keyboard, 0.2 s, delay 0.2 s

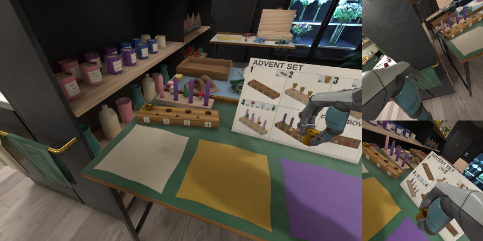R 365 301 333, 0 100 0, 3 0 100, 21, tips 21 38 152, 30 78 154, 6 80 154. L -582 292 186, 0 100 0, -7 0 -100, 119, tips 21 13 152, 30 -130 154, 6 -130 154. Base. Head 4 37. Camera 446, 0 60 80, 100 0 0

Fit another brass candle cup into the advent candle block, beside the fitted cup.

R> a40 w18 q4 x15
